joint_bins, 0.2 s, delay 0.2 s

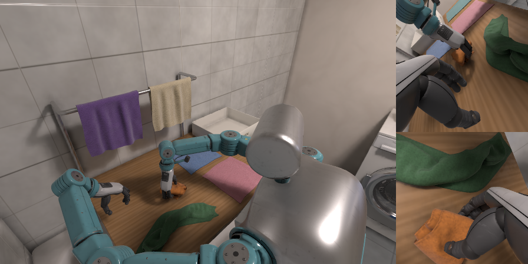R joints 102 -6 -88 51 96 -84 -56, 564 39 48, 16 -41 -90, -33 83 -44, 46, tips 15 17 124, 21 78 126, 4 77 125. L joints 89 40 -48 61 100 -100 -69, 597 286 132, 0 -1 -100, 1 100 -1, 50, tips 15 -14 124, 21 -79 126, 4 -79 125. Torso joints 185. Base. Camera 30 456 762, 57 -64 -51, -75 -66 -1

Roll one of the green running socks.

127 134 128 133 137 135 125 121 128 128 128 128 128 128 128 128 128 128 128 128 128 128 128 128 134 128 128 128 128 128 128 128 128 128 128 128 128 128
